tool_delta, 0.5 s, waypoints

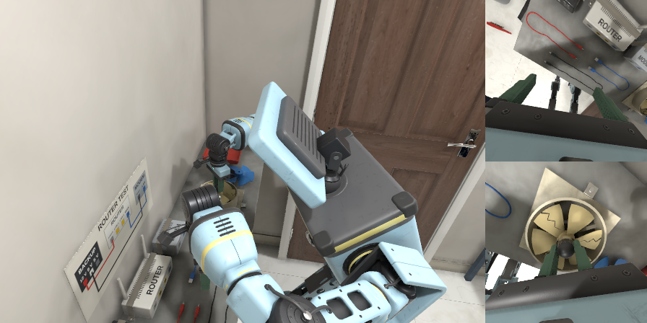R -62 856 1034, 1 100 1, -55 0 83, 29. L -69 683 515, 0 100 0, -20 0 98, 110. Base. Camera 946, 3 57 82, 100 -5 0

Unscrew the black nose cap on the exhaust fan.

R499499500500500612513 L500500500 B500500500
